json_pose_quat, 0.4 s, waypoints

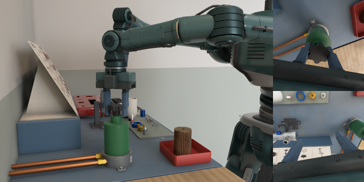R 537 -210 1149, 10 2 -99, -24 97 0, 89. L 591 33 1040, 0 0 -100, -81 59 0, 44. Base. Camera 733 782 1216, -26 -95 -15, -96 26 0
{"right": {"position": [0.537, -0.210, 1.149], "rotation": [0.051, -0.118, 0.992, 0.006], "gripper": 0.089}, "left": {"position": [0.591, 0.033, 1.040], "rotation": [0.001, 0.454, -0.891, 0.001], "gripper": 0.044}, "base": [0.000, 0.000, 0.000]}

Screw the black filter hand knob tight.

{"right": {"position": [0.536, -0.210, 1.149], "rotation": [0.052, -0.118, 0.992, 0.007]}, "left": {"position": [0.591, 0.034, 1.039], "rotation": [0.001, 0.109, -0.994, 0.000], "gripper": 0.034}}
